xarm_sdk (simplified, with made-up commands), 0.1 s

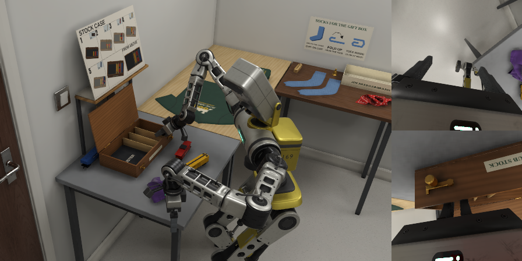R 423 -361 56, 61 -39 -69, 54 84 0, 14. L 424 315 160, 0 0 -100, 0 -100 0, 110. Base. Camera 548 1336 1199, -15 -82 -55, -99 14 6
right.set_servo_cartesian([423.0, -361.5, 55.6, 179.7, 46.4, 146.8])
right.set_gripper_position(110)
left.set_servo_cartesian([424.4, 315.0, 160.3, 180.0, 0.0, 0.0])
left.set_gripper_position(850)
base.move(0.0, 0.0, 0.0)

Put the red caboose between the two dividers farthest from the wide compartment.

right.set_servo_cartesian([421.9, -360.6, 87.6, 179.8, 46.4, 146.8])
right.set_gripper_position(388)
left.set_servo_cartesian([424.3, 315.0, 160.5, 180.0, 0.0, 0.0])
